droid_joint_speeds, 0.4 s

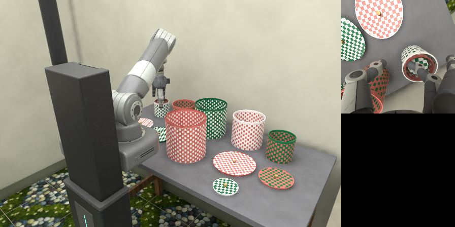R joints -12 58 36 69 -55 77 -20, 640 356 115, -3 -1 -100, 67 74 -2, 54, tips 0 -43 176, 30 121 160, 0 35 179, -30 86 179. Torso joints 773. Base. Camera -487 -698 718, 69 60 -41, 64 -77 -3

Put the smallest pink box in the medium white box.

[0.00, 0.05, -0.01, 0.01, -0.01, -0.06, 0.03, 0.74, 0.000, 0.000, 0.000, 0.000, 0.000, 0.000, 0.000, 0.000, 0.000, 0.000, 0.000, 0.000, 0.001, 0.000, 0.000, 0.000]
